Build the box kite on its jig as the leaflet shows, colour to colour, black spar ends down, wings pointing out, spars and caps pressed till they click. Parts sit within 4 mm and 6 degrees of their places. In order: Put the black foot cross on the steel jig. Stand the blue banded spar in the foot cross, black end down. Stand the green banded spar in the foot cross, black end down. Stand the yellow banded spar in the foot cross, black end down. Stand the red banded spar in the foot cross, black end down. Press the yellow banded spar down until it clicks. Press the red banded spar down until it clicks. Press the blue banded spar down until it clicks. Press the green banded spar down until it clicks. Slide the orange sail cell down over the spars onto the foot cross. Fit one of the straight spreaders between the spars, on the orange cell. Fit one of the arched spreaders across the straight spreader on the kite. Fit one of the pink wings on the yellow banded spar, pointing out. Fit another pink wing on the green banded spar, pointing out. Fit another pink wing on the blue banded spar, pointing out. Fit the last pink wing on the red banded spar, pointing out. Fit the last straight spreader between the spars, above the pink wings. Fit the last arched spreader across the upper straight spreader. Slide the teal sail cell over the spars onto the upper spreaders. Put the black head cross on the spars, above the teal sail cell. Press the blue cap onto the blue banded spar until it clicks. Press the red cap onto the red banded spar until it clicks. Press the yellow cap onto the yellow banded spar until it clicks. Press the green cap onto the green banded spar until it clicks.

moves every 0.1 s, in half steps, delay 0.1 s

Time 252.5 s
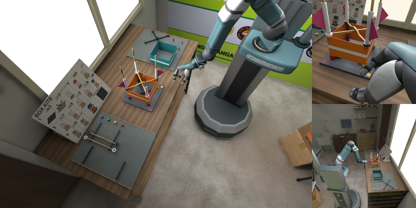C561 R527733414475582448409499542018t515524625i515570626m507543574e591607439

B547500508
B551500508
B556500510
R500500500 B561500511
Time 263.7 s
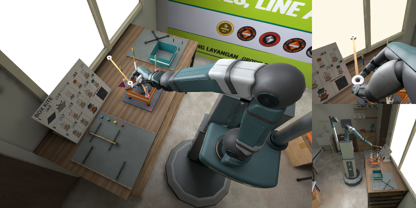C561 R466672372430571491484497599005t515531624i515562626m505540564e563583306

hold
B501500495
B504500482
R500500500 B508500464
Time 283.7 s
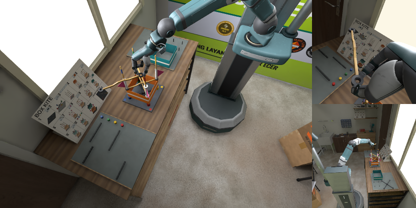C561 R477671388496591459400500509005t516530624i517561626m505540564e586606441

B444500500
B448500500
B451500501
B456500501
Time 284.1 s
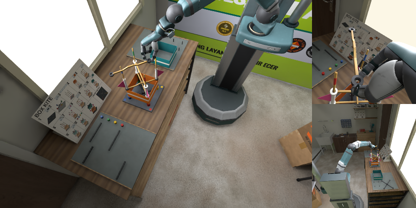C561 R485671407496591459400500509005t516530624i517561626m505540564e596606463

B460500500
B465500500
B469500500
B474500500
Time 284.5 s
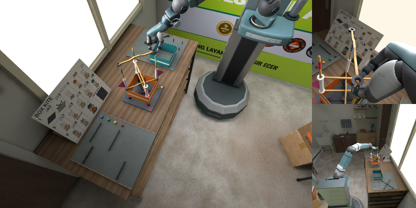C561 R492671424496591459400500509005t516530624i517561626m505540564e602606478

B479500500
B484500500
B489500500
B494500500
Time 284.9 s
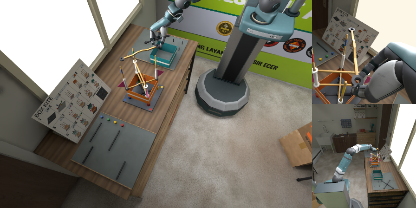C561 R496671432496591459400500509005t516530624i517561626m505540564e606606487

hold
hold
hold
hold
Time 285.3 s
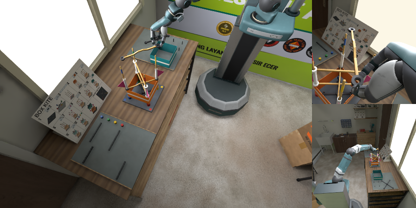C561 R496671432496591459400500509005t516530624i517561626m505540564e607606488

R491508482496502499500
R480516464492504500500
R480522464492504500500
R486520477
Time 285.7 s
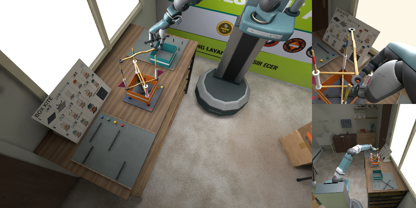C561 R493673428496590457401501511005t516530624i517561626m505540564e604609487

R495512490
hold
hold
R500498500
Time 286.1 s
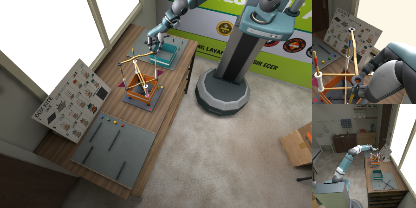C561 R492676426496589455401501511005t516530624i517561626m505540564e602612485

R500500500
R500510500498502499500
R502520501
R502520501
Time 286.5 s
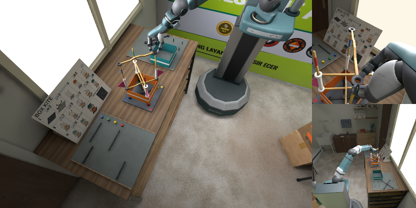C561 R492677426495589455401501512005t516530624i517561626m505540564e602612485

R502518501
R500516500
R500516500
R500518500
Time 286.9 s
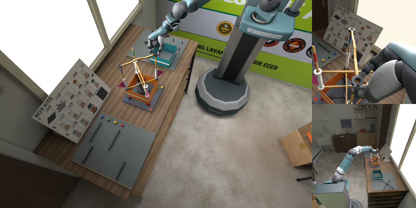C561 R492681426495589455401501512005t515530624i517561626m505540564e602613485

R500520500
R500514500
hold
hold
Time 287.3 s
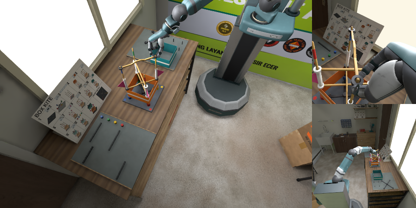C561 R492684426495589455401501512005t516530624i517561626m505540564e601613484

hold
R500518500
R500536500
R500546500
R500546500499500502500
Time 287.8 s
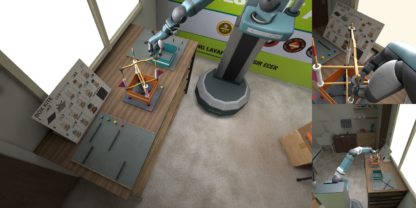C561 R492686426496589455401501512005t515530624i517561626m505540564e600615484

R500546500
R500548500
R500546500
R500544500
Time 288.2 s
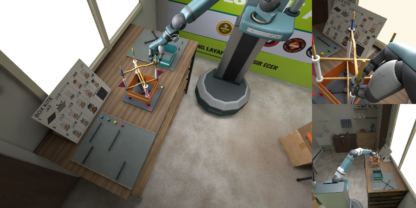C561 R492697426495589455401501512005t515530624i517561626m505540564e598618483

R500536500
R502530501
R502526501
R500522500
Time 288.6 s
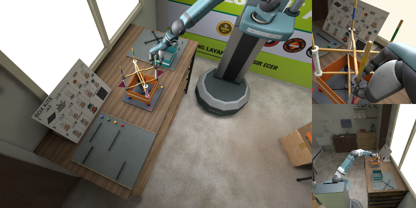C561 R492705426495589455401501512005t515530624i517561626m505540564e596621482

hold
R500504500
hold
hold
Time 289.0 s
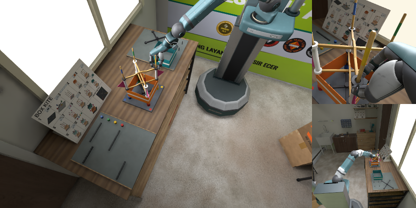C561 R492708426495589454401501512005t515530624i517561626m505540564e595622482

Rt501514496i501485495
Rt500505499i500495499
Rt500499500i500501500
Rt500497500i500503500
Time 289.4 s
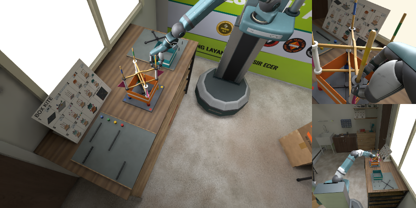C561 R492708426495589454401501512006t515530624i516561626m505540564e595622482

Rt500495500i500505500
Rt500492500i499509499m501501504
Rt500495500i499507499m501501506
Rt500498500i499504500m501502508
